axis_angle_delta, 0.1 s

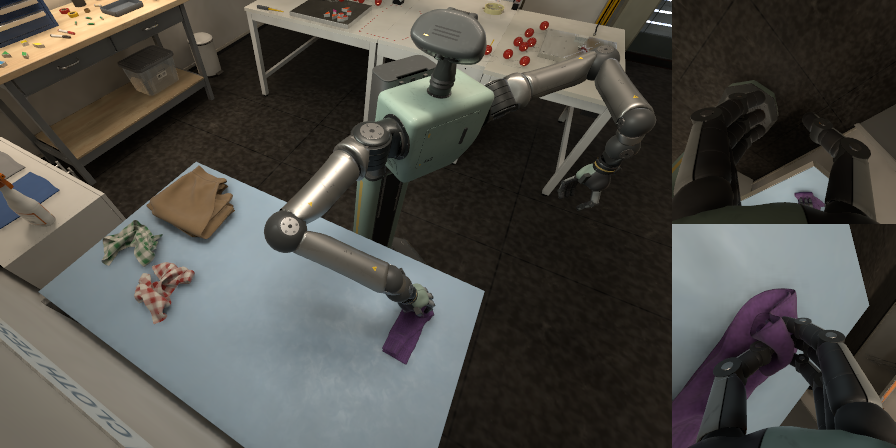R 421 -212 833, 10 49 -86, 16 85 50, 9, tips 0 -14 145, 23 3 147, 0 13 147, -23 3 146. L 406 420 994, 0 0 -100, 97 -23 0, 43, tips 0 31 145, 23 -30 146, 0 -30 147, -23 -30 147. Base. Camera 649 -659 1824, -53 29 -80, 48 88 0

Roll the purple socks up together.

right position: 0.0 0.0 -0.1; rotation: -0.98 0.22 0.00 4.1; gripper: 0.0; thumb: 0.0 1.0 -0.4; index: 0.0 -0.4 -0.2; middle: 0.0 -0.7 -0.2; ring: 0.0 -0.5 -0.1
left position: 0.0 0.0 0.0; gripper: 4.4; thumb: 0.0 0.0 0.0; index: 0.0 0.0 0.0; middle: 0.0 0.0 -0.1; ring: 0.0 0.0 -0.1
base: 0.0 0.0 0.0
